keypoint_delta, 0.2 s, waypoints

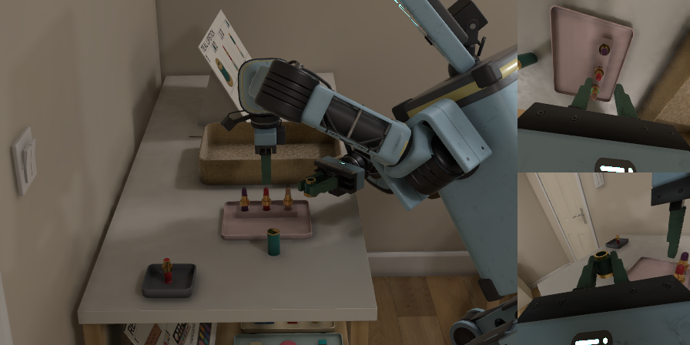R 87 804 1684, -73 -1 -69, -69 0 73, 25. L -5 815 1786, 0 100 0, 0 0 100, 40. Base. Camera 917, -1 41 91, 100 3 0

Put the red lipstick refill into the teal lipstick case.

R500500500483500518517500482 L499513493501499495501499504 B500500500
